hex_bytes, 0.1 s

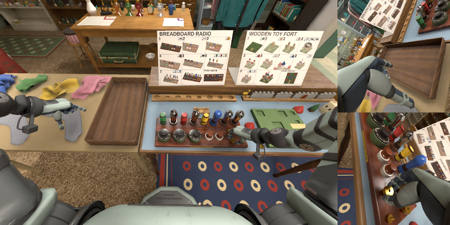R 320 583 265, 0 100 1, -60 -1 80, 18, tips 13 23 105, 20 55 106, 5 53 105, -8 36 47. L -375 421 283, 0 100 0, -52 0 -86, 61, tips 12 11 103, 13 -89 104, 5 -36 62, -9 -34 55. Base. Camera 1397, 0 80 59, 100 0 0

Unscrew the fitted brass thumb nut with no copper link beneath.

7FD8057F87F27FA590F9180281A8028047F38018007F17FE8008008008008008008008008003D2800800800800800800800800800800800800800800800
